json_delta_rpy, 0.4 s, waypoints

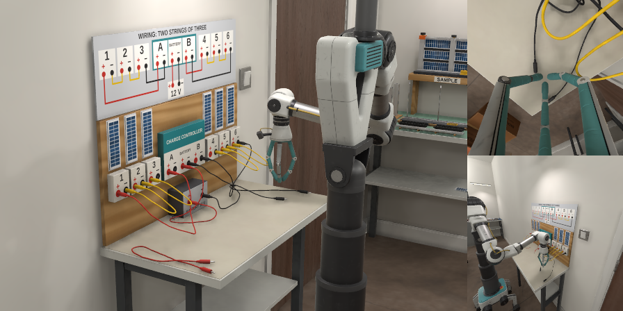R 438 -477 876, 0 0 -100, 35 -94 0, 12, tips 0 -13 200, 11 6 199, -10 6 199. Base. Camera -625 1631 1631, 49 -83 -27, -86 -51 0

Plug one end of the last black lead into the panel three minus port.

{"arm": {"position": {"x": -1.9, "y": 33.6, "z": -43.7}, "rotation": {"roll": -0.2, "pitch": -0.2, "yaw": 27.4}, "thumb": {"thumb_x": 0.0, "thumb_y": 0.1, "thumb_z": 0.0}, "index": {"index_x": 0.3, "index_y": 0.2, "index_z": 0.1}, "middle": {"middle_x": -0.2, "middle_y": 0.3, "middle_z": 0.1}}, "base": {"forward": 0.1, "left": 0.0, "turn_left": 0.0}}
